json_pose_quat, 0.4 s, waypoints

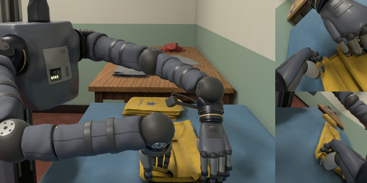R 527 -174 15, -8 17 -98, -41 89 19, 7, tips 16 43 120, 21 63 124, 4 66 124, -13 66 122, -28 68 109. L 657 -115 16, -5 9 -99, -41 90 10, 7, tips 17 -42 120, 21 -62 124, 4 -66 124, -13 -66 122, -27 -68 110. Base. Camera 875 -950 438, -43 87 -23, 90 44 0
{"right": {"position": [0.527, -0.174, 0.015], "rotation": [0.021, 0.212, -0.973, -0.092], "gripper": 0.007, "thumb": [0.016, 0.043, 0.120], "index": [0.021, 0.063, 0.124], "middle": [0.004, 0.066, 0.124], "ring": [-0.013, 0.066, 0.122], "little": [-0.028, 0.068, 0.109]}, "left": {"position": [0.657, -0.115, 0.016], "rotation": [0.014, 0.212, -0.976, -0.051], "gripper": 0.007, "thumb": [0.017, -0.042, 0.120], "index": [0.021, -0.062, 0.124], "middle": [0.004, -0.066, 0.124], "ring": [-0.013, -0.066, 0.122], "little": [-0.027, -0.068, 0.110]}, "base": [0.000, 0.000, 0.000]}

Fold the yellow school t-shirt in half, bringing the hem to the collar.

{"right": {"position": [0.526, -0.172, 0.014], "rotation": [0.028, 0.211, -0.969, -0.123], "gripper": 0.000, "thumb": [0.017, 0.048, 0.118], "index": [0.021, 0.056, 0.122], "middle": [0.004, 0.061, 0.123], "ring": [-0.013, 0.061, 0.122], "little": [-0.028, 0.063, 0.109]}, "left": {"position": [0.655, -0.112, 0.014], "rotation": [0.018, 0.212, -0.974, -0.071], "gripper": 0.000, "thumb": [0.017, -0.048, 0.118], "index": [0.021, -0.056, 0.122], "middle": [0.004, -0.060, 0.123], "ring": [-0.013, -0.061, 0.122], "little": [-0.027, -0.063, 0.109]}, "base": [-0.001, 0.000, 0.000]}
